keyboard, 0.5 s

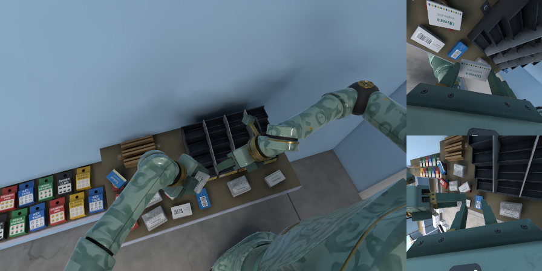R 82 702 291, -59 81 0, 68 49 54, 32. L 4 740 254, 47 87 16, 53 -43 73, 63. Base. Camera 869, 2 87 48, 100 -3 0

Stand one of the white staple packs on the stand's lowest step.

R> a40 r21 s21 k12 e13 j8 L> a8 r31 w8 k19 q31 l19 x2
